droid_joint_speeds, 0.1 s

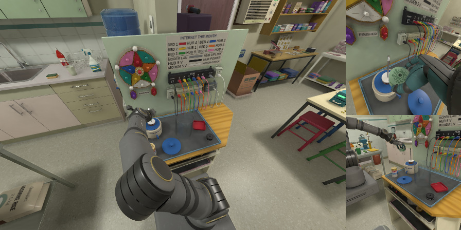R joints -88 36 -76 109 -2 28 101, 542 123 265, 47 25 -85, 45 -89 0, 32, tips 13 9 104, 13 69 105, 6 38 52. Torso joints 569. Base. Head -18 44. Camera 17 134 765, 68 -22 -69, -31 -95 0

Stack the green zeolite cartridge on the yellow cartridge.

[-0.62, 0.40, -0.09, 0.58, 0.18, -0.16, 0.53, 0.79, 0.000, 0.000, 0.000, 0.000, 0.000, 0.000, 0.000, 0.000, 0.000, 0.000, 0.000, 0.000, 0.00, 0.00, 0.00]
